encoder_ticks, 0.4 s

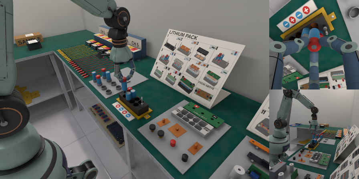R joints -4 4 113 -1 53 -22, 390 28 142, 0 0 -100, 89 45 0, 22, tips 0 -19 147, 16 9 146, -16 9 147. Torso joints 178. Base. Camera 73 -491 490, 48 67 -57, 79 -62 -5
2001,2091,3329,2036,2650,1795,22,0,-19,147,16,9,146,-16,9,147,178,0,0,2048

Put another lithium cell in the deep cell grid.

1995,2119,3346,2022,2612,1810,7,0,-13,144,10,6,143,-9,5,143,178,0,0,2048
